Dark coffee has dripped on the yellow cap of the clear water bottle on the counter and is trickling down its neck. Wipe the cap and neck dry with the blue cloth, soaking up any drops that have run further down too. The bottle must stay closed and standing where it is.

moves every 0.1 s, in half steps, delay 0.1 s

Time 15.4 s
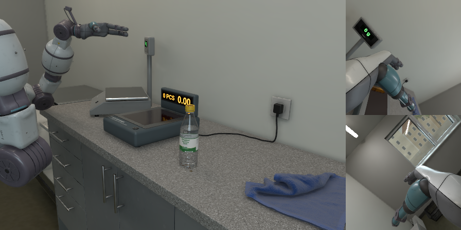C515 R441470395599510500501487401119t521486652i530630654m506630655e400583435 L432498596570511429429500430119t521513652i530370654m506370654e319588651

hold
R510508502499498503500t500503501i500497501m500496500
R525518506498496505500t500507501i500493501m500493500
R547536510495494509500t500510501i500490501m500490500
R568550516494492512500t500511500i500490500m500489500
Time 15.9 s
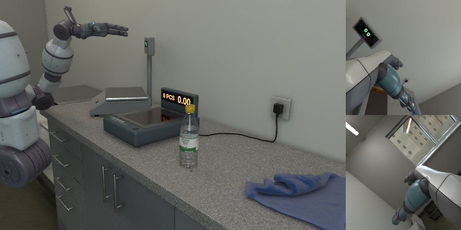C515 R446474397599514502504486401109t521493653i530622655m506624654e399586435 L432498596570511429429500430119t521513652i530370654m506370654e319588651

R580560519494490514500t500510500i500490500m500489500e481542507
R586564521494490516500t500511500i500490500m500489500e481538502
R586564521493490517500t500511500i500489500m500489500
R586564521493490517500t500511500i500490500m500489500
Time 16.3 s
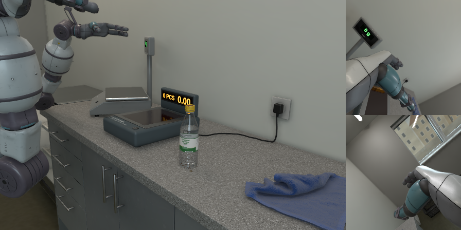C515 R463487401597525508513482402082t522507653i530609655m506610654e395594437 L432498596570511429429500430119t521513652i530370654m506370654e319588651

R586564523493488517500t500511500i500490500m500489500
R586564523494488516500t500499500i500501500m500499500
R586564521494490516500t500508500i500495500m500497500e490518498
R586564521493490517500t500499500i500498500m500498500e490514494
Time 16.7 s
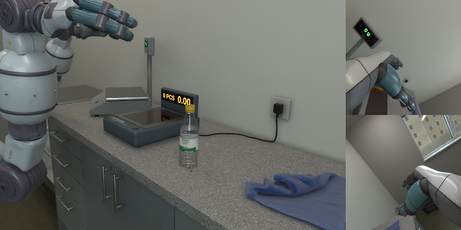C515 R481501406592537514523479405069t521513653i530603655m506602655e393598438 L432498596570511429429500430119t521513652i530370654m506370654e319588651

R587564520493490517500t500504500i500496500m500495500e494510496
R586562521492488515500t500500499m500499500e497504499
R586564523493488517500t501513499i500492499m500496499e500502500
R587562520494490516500t500501500i500498500m500498500e502496499
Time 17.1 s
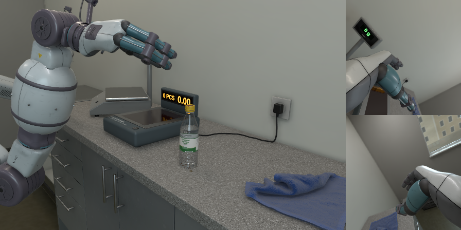C515 R499515412585549519533477408059t522519653i530598655m506598654e392599437 L432498596570511429429500430119t521513652i530370654m506370654e319588651

R587562520494490516500t500500501i500499500m500499500
R587562520494490514500t499497500i500501500m500499500
R586562521492490515500
R586564523493488517500
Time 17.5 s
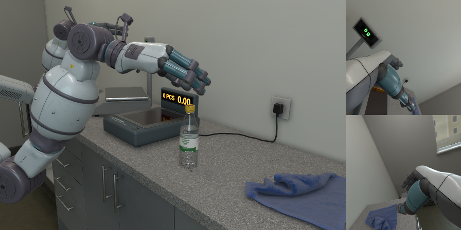C515 R516529416577559522542477412056t521520653i530596655m506596654e394597437 L432498596570511429429500430119t521513652i530370654m506370654e319588651

R588564522493488517500
R588562522494490514500
R588562522494490514500
R588562522494490514500
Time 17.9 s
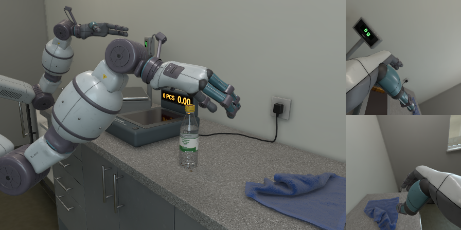C515 R534543422568569525552479417056t521520653i530596654m506596654e398590439 L432498596570511429429500430119t521513652i530370654m506370654e319588651

R587564520494490514500
R586566521494490514500
R581570521494492514500
R576576519494492512500
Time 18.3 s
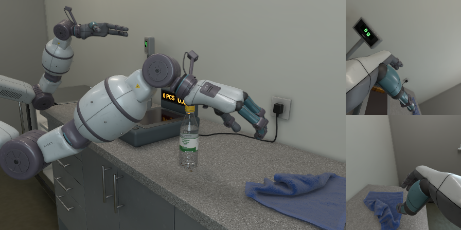C515 R552558426557578526560481422056t521520653i530596654m506596654e403578441 L432498596570511429429500430119t521513652i530370654m506370654e319588651

R563582516496494506500
R552588511
R539580508
R527562505
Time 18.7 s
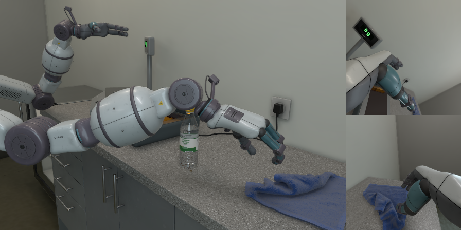C515 R563576429554580526563482425056t521520653i530596654m506596654e406571444 L432498596570511429429500430119t521513652i530370654m506370654e319588651

R515536504
hold
hold
hold
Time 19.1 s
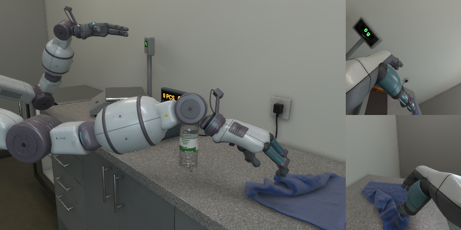C515 R564581430554580526563482424056t521520653i530596654m506596654e406571444 L432498596570511429429500430119t521513652i530370654m506370654e319588651

hold
R504518503
R505536506
R505554511
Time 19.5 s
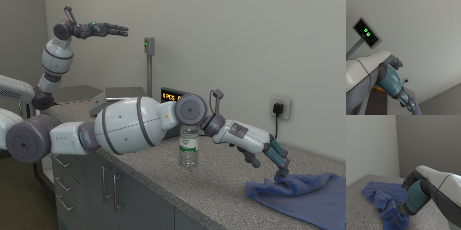C515 R565584430554580526563482424056t521520653i530596654m506596654e406572444 L432498596570511429429500430119t521513652i530370654m506370654e319588651

R505562511
R505566511
R506560508
R505546506
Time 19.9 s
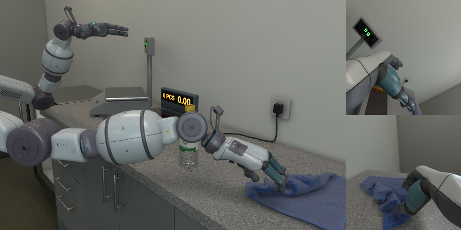C515 R566597433554580526563482424056t521520653i530596654m506596654e405574446 L432498596570511429429500430119t521513652i530370654m506370654e319588651

R503534505
R501526502
R500526500
R500526500
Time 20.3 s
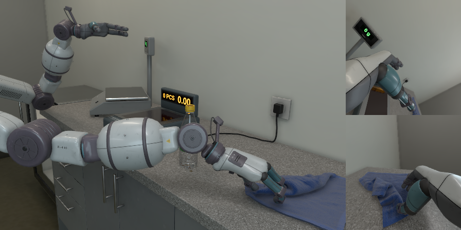C515 R566603433555580526563482424055t522520653i530596654m506596654e405575446 L432498596570511429429500430119t521513652i530370654m506370654e319588651

R500526500
R503526501t498499501
R504524500t496498501
Rt495497501
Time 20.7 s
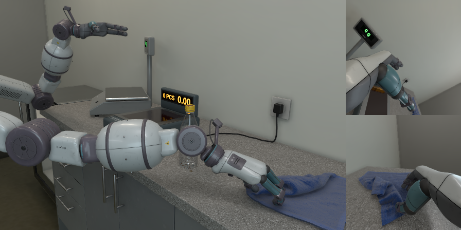C515 R566604433555579527563482424053t525522653i530596654m506596654e405574446 L431498596570511429429500430119t521513652i530370654m506370654e319588651

Rt494496501
hold
R503522501t495499500i500499500m500499500
R504516503496500500500t496503500i500495500m500496500
